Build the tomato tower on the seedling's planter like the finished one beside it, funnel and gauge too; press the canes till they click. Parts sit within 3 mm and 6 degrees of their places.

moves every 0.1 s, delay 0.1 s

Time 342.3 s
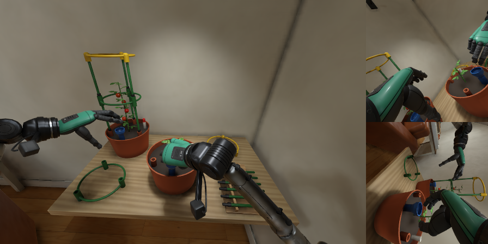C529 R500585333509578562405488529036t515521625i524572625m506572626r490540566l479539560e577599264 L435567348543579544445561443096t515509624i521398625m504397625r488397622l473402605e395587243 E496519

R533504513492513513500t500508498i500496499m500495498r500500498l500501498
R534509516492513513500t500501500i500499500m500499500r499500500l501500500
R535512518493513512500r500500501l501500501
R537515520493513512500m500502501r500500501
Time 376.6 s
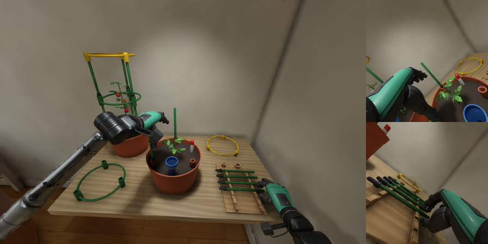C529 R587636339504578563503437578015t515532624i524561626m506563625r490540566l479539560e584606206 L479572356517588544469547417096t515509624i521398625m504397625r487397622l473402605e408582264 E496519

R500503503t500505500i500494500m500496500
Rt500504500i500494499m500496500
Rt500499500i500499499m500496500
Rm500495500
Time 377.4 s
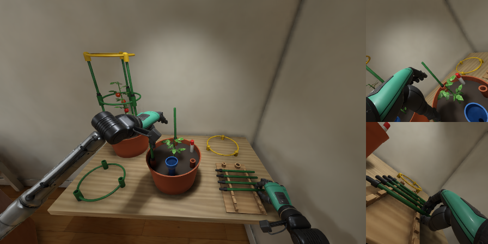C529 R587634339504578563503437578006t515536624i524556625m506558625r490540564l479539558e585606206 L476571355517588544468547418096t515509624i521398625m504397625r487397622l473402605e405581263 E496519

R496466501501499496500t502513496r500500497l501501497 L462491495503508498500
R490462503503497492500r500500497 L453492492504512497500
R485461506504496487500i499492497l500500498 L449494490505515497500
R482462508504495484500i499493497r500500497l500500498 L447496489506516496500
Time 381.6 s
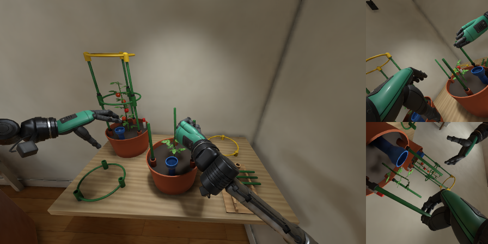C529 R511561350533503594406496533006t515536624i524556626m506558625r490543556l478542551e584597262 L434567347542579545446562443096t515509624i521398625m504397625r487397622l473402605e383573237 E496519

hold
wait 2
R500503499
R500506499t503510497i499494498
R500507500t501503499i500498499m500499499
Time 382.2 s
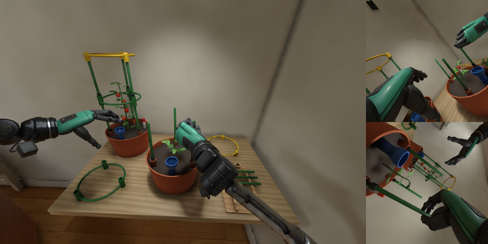C529 R511563350533503594406496533006t515536624i524557626m506558625r490543556l478542551e584597262 L434567347542579545446562443096t515509624i521398625m504397625r487397622l473402605e383573237 E496519

R500506500t500499500i500501500m500501500
R500504500t500499500i500501500m500502500
R500502499t500498500i499502500m500502500 L501499500
R498500493t500498500i500502500m500503500 L508499502
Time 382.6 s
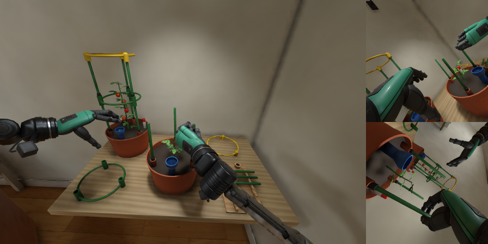C529 R511565350533503594406496533010t515534624i525558626m506560625r490543556l478542551e584598260 L434567347542579545446562443096t515509624i521398625m504397625r487397622l473402605e383573237 E496519

R496500486t500494500i500507500m500505500r500499501l500499501 L517498504499501500500
R494500482500501501500t500494500i500508500m500505500r500499502l500500503 L532497507498501501500
R494502480500501502500t500499500i500503499m500501500r500498506l500499504 L545496509498501502500
R498509483499502506500t499500500i499501499m500500501r500499504l501498506 L552496509498501502500
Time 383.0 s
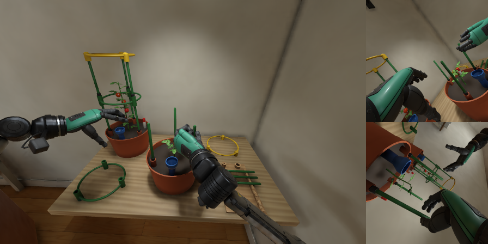C529 R509565344534503594406495534021t515529624i524565626m507565625r490542557l478542553e583601258 L444566350542580543444560442096t515509624i521398625m504397625r487397622l473402605e386573244 E496519

R503516487497503510500t500501500r501497504 L555497507498501503500
R509521492496504513500r501498504l501499502 L556498503498501503500
R515522496496505516500l500500502 L556498501498501502500
R521520500496506517500r500500502l500500502 L556498500498501502500
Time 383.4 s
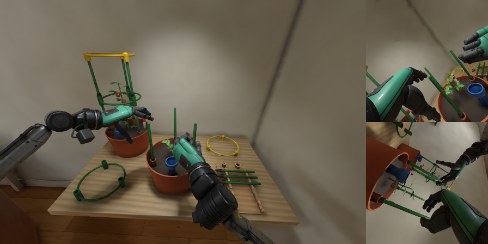C529 R511573339537513592410482539020t515530624i523565625m507564626r491539563l478540558e582605247 L468565352539583539441555441096t515509624i521398625m504397625r487397622l473402605e394574257 E496519

R527517505496506517500r499501502 L556498499498501502500
R532514509495506517500 L556499499498501502500
R536512512495505517500l501500500 L556501498498501502500
R541511514496505517500 L556502498498501502500
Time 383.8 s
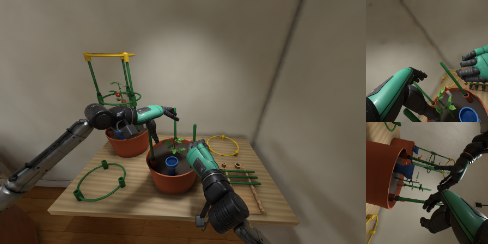C529 R524581341539529587421462548020t515530624i523565625m507564626r490540566l478540560e586606238 L492565351537586535438551440096t515509624i521398625m504397625r487397622l473402605e407575269 E496519

R544509516496506516500 L555504498
R547508517495506516500 L553507497499500501500
R549509517495506517500 L547511497499500502500e531500514
R549510516496506517500 L532516498499501501500e520502507
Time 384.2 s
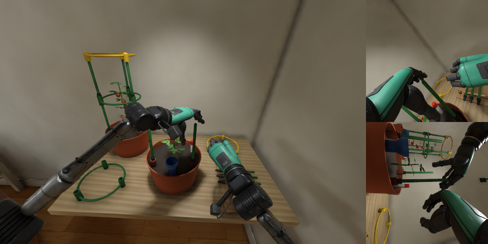C529 R543586348536544582436448557020t515530624i523565625m507564626r490540566l479540559e593604232 L516568350535588533437548439096t515509624i521398625m504397625r487397622l473402605e423575277 E496519

R549511514496506517500 L517521499e510507499
R547514510495506516500 L506523499
R544518505495506516500 L501524499
R540525500496506517500 L499520500
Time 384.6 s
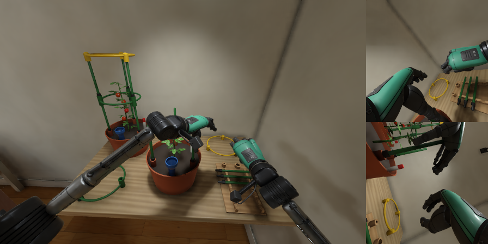C529 R564592353530559575456438565020t515530624i523565625m507564626r490540566l479540559e597601227 L523577350535588532436547440096t515509624i521398625m504397625r487397622l473402605e425579276 E496519

R536530496496506517500 L499518500
R531536491495506516500 L499519502
R526540487495505516500 L499516501
R521543484496505516500 L499509501
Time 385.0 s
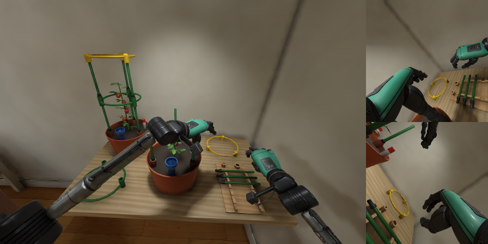C529 R579607350519570569479434572020t515530624i523565625m507564626r490540566l479540559e596602218 L522578351534588533435547441096t515509624i521398625m504397625r487397622l473402605e425579277 E496519

R518544484496506516500 L499499501
R515539486496505514500 L498483501
R513531489497504511500 L494466501t500497500i500501500m500503500r500503500l500504502
R509520492498503507500 L481458499t500491500i500507500m500508500r500508500l500509504
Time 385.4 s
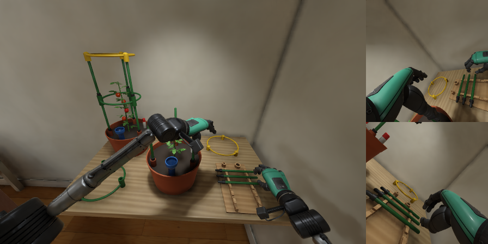C529 R586624343507576564499436577020t515530624i523565625m507564626r490540566l479540559e591603208 L522573350534589532435546440096t515509624i521398625m504397625r487397622l473402605e425576278 E496519

R505512495498502504500 L468462497t500488500i500511500m500512500r500512500l500512503
R502505499 L457469496500500499500t500488500i500511500m500512500r500512500l500511502
L451476495t500488500i500510500m500512500r500512500l500511500
L448481493t500487500i500511500m500512500r500512500l499510500
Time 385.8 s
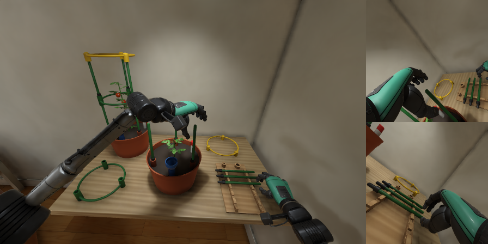C529 R588629341504578562504437578020t515530624i523565625m507564626r490540566l479540559e591603208 L507558349535588532436548440070t515496624i521410626m504410625r488410622l473416609e414571276 E496519

L447485491t500488500i500510500m500512500r500512500l500505500
R500499499 L446491488500500501500t500490500i500511500m500511500r500510500l500503500
L446496485500499503500t500497500i500505500m500505500r500505500e463494472
L447502483501499504500t500498500i500505500m500504500r500503500
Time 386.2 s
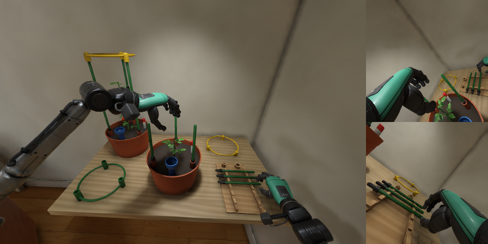C529 R588629341504578562504437578020t515530624i523565625m507564626r490540566l479540559e591603208 L484553344534588533436547440043t515482624i521423626m504425625r488424622l473423609e399569265 E496519

L450507481501498505500t500498500m500501500l500501500
L454516478502497507500t501486497i500509498m500505499
L459524477503496509500t500498500i500503500m500501500
L465534478503496512500i500499500
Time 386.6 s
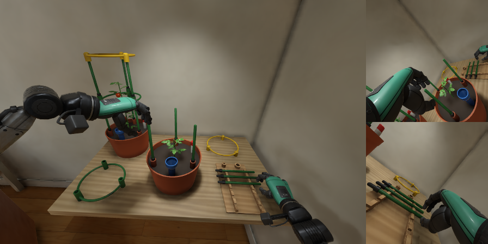C529 R588629341504578562504437578020t515530624i523565625m507564626r490540566l479540559e591603208 L463558336525589537434544439031t516475623i521429625m504428625r488426622l473424609e384568247 E496519

L470542481503495513500i500497500m500498500
L475547487504494514500i500498500m500499500
L478549492505494514500
L477549497504495514500
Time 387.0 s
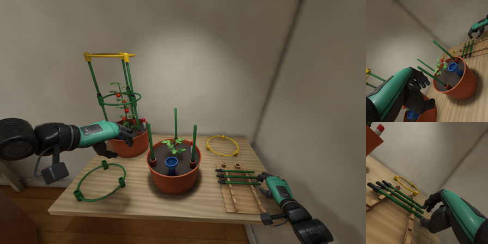C529 R588629341504578562504437578020t515530624i523565625m507564626r490540566l479540559e591603208 L450576330505590544432535435037t515479624i521427625m504427625r488426622l473424609e377563230 E496519

L475548501504495514500
L472547504504494513500
L470546506504494513500
L466542507504495513500
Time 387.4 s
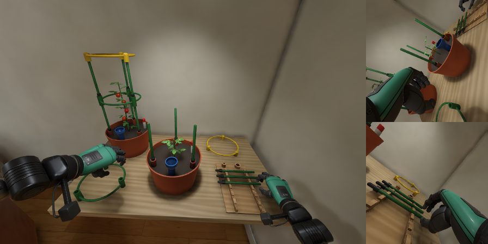C529 R588629341504578562504437578020t515530624i523565625m507564626r490540566l479540559e591603208 L437597331483586549432526432037t515479624i521426625m504427625r488426622l473424609e376563224 E496519

L464540506505495513500
L462538504505495513500
L460536502505495513500
L458533498505494513500
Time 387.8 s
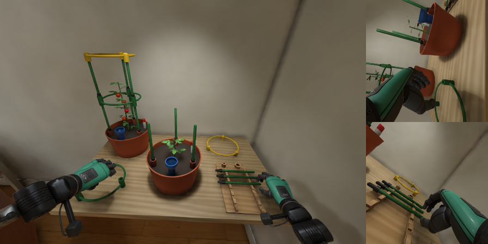C529 R588629341504578562504437578020t515530624i523565625m507564626r490540566l479540559e591603208 L421614333464577553433518428037t515479624i521426625m504427625r488426622l473424609e377566220 E496519

L459531494505494514500
L464526489504494514500
L470520486504495512500e503506486
L480513488503496509500e502503489
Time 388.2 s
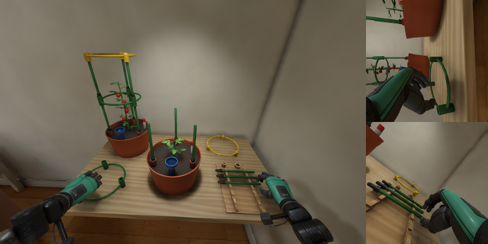C529 R588629341504578562504437578020t515530624i523565625m507564626r490540566l479540559e591603208 L403626330445565553437510423037t515479624i521426625m504427625r488426622l473424609e378569213 E496519

L489507492502498506500
L495502496501499503500
hold
hold
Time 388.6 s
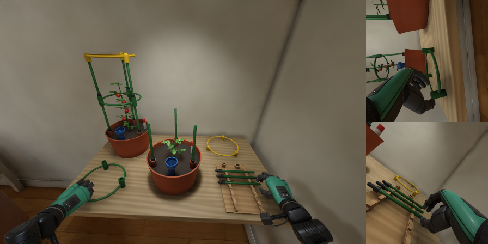C529 R588630341505578562504437578020t515530624i523565625m507564626r490540566l479540559e591603208 L398629327439559553438508422037t515479624i521426625m504427625r488426622l473424609e378570211 E496519

hold
hold
L497504503
L494508506
L490511509
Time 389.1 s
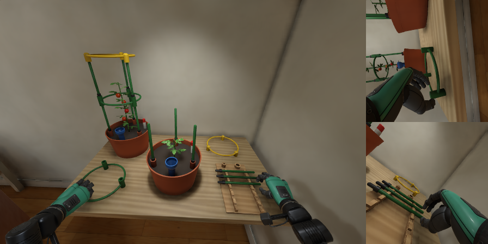C529 R588630341504578562504437578020t515530624i523565625m507564626r490540566l479540559e591603208 L397631328439559553438507422037t515479624i521426625m504427625r488426622l473424609e379572212 E496519

L487512511t500497500i500503500m500502500r500503500l500503500
L489510509t500495500i500505500m500505500r500505500l500505500
L493507506t500495500r500505500l500505500
Lt500495500i500505500m500505500r500505500l500505500
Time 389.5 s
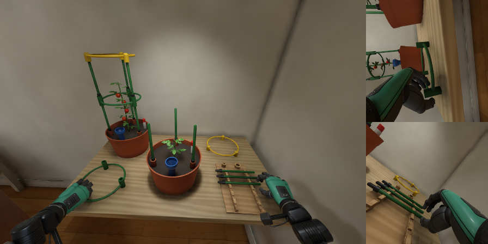C529 R588630341505578562504437578020t515530624i523565625m507564626r490540566l479540559e591603208 L393635332439559553438507422029t515475624i521431625m504431625r488430622l473428609e381575214 E496519

Lt500496500i500505500m500505500r500505500l500505500
Lt500496500i500505500m500505500r500505500l500505500
Lt500496500i500505500m500505500r500505500l500505500
Lt500496500i500505500m500505500r500505500l500505500
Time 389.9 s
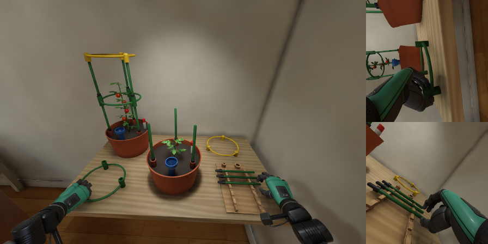C529 R588630341504578562504437578020t515530624i523565625m507564626r490540566l479540559e591603208 L393635332439559553438508422020t515471625i521436625m504436625r488436622l473434609e381576214 E496519

Lt500501500i500505500m499500500r500505500l500505500
Lt500496498i500502499m500501499r500505500l500504500
L500499500t501489497i500503499m500502499
L500492500t501483495i500505497m501504498
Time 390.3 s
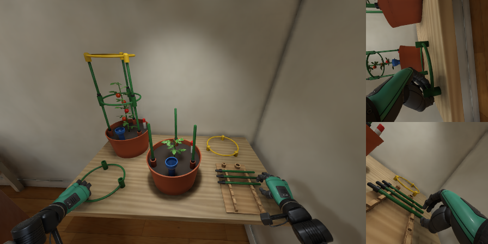C529 R588630341505578562504437578020t515530624i523565625m507564626r490540566l479540559e591603208 L393635332439559553438507422018t515471624i521437625m504437625r488442622l473439609e381575214 E496519

L500484500t501485496i500506498
L501477500i499508497m500505498l500501500
L505472501i499508498m500506498
L516469500t502488497
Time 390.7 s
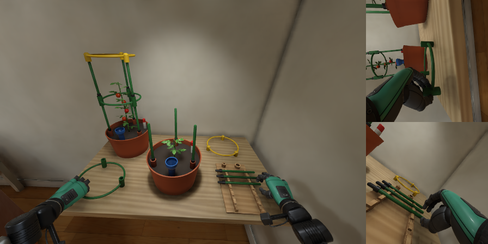C529 R588630341505578562504437578020t515530624i523565625m507564626r490540566l479540559e591603208 L393628332439559553438507422016t514468624i521437625m504436625r488442622l472440609e379571214 E496519

L528467500501500500500
L533463500
L532458501
L527453502500501499500
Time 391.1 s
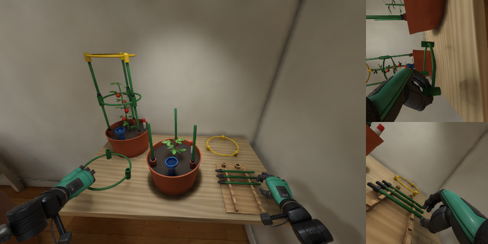C529 R588630341505578562504437578020t515530624i523565625m507564626r490540566l479540559e591603208 L406610332439559554438508422016t514468624i521437625m504436625r488442622l473441609e376565217 E496519

L522451502500502499500
L516448503500502499500
L511447504500502499500
L507446505500503499500t504488497m500506498
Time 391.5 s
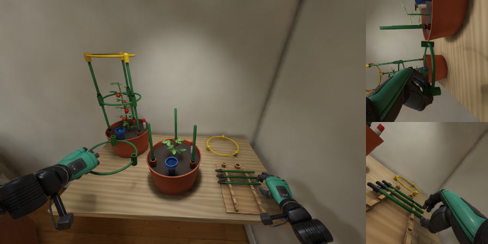C529 R588630341505578562504437578020t515530624i523565625m507564626r490540566l479540559e591603208 L414588334442560555436508423016t514468624i521437625m504436625r488442622l473441609e375559222 E496519

L505446506500503499500
L503446507500504499500
L502446507500504499500
L502446508501505499500
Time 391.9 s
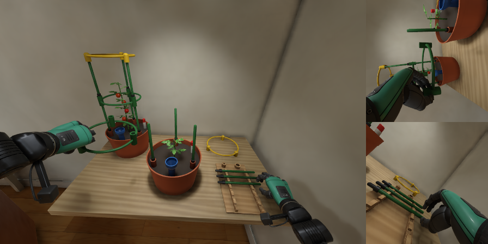C529 R588630341505578562504437578020t515530624i523565625m507564626r490540566l479540559e591603208 L415565336445560558432509427016t516468624i521437625m504437625r488442622l473441609e375557227 E496519

L505447509501506498500
L510449511500506498500
L517452512500507498500
L528459513500509498500
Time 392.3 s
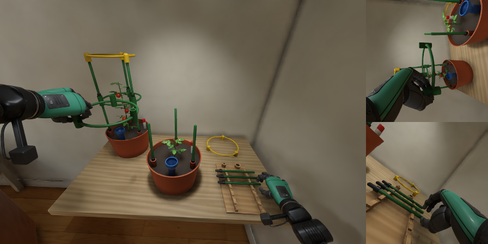C529 R588630341505578562504437578020t515530624i523565625m507564626r490540566l479540559e591603208 L420543341453561563425510434016t516468624i521437625m504437625r488442622l473441609e379559241 E496519

L537467513501510498500t501488496
L544478512501509498500
L549488511500508497500
L552497509500507498500
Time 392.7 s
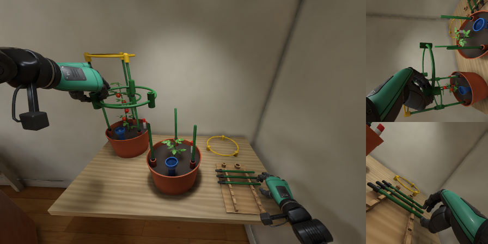C529 R588630341505578562504437578020t515530624i523565625m507564626r490540566l479540559e591603208 L439533346464563569418513445016t516468624i521437625m504437625r488442622l472441609e389559260 E496519

L552503508501507498500
L551507507501506498500
L549510506500506498500
L542512504500505499500
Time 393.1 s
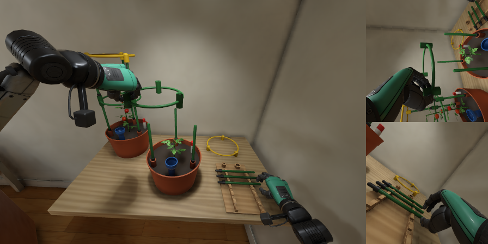C529 R588630341505578562504437578020t515530624i523565625m507564626r490540566l479540559e591603208 L462535350472564572413514453016t516468624i521437625m504437625r488442622l473441609e399560270 E496519

L532512503501503499500
L517511501
L505510500
hold
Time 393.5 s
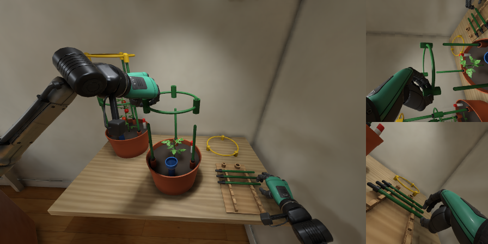C529 R588630341504578562504437578020t515530624i523565625m507564626r490540566l479540559e591603208 L470540351474563573412515455016t516468624i521437625m504437625r488442622l473441609e403563273 E496519

hold
L500500500
hold
hold
hold
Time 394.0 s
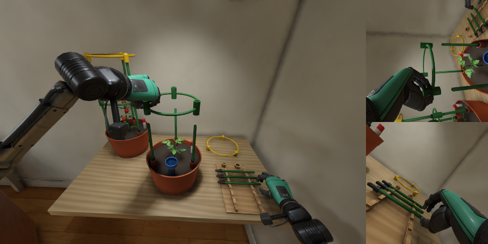C529 R588630341504578562504437578020t515530624i523565625m507564626r490540566l479540559e591603208 L470541351474563573412515455016t516468624i521437625m504437625r488442622l472441609e403563272 E496519

L500504499499501500500
L499508499498502500500
L499513499498503500500
L499516499497503500500
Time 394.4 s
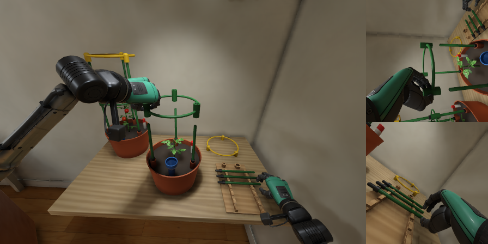C529 R588630341504578562504437578020t515530624i523565625m507564626r490540566l479540559e591603208 L470544350476565572411514457016t516468624i521437625m504437625r488442622l473441609e402564271 E496519

L499514499498503500500t501489497m500506497
L499509500499502500500
L500508500
L500510500
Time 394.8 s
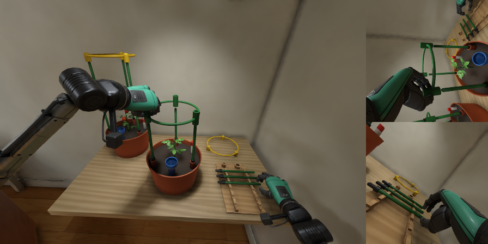C529 R588630341504578562504437578020t515530624i523565625m507564626r490540566l479540559e591603208 L470550350478567571410513460016t515469624i521437625m503437625r488442622l472441609e401567269 E496519

L500510500
L500507499
L500504499
hold
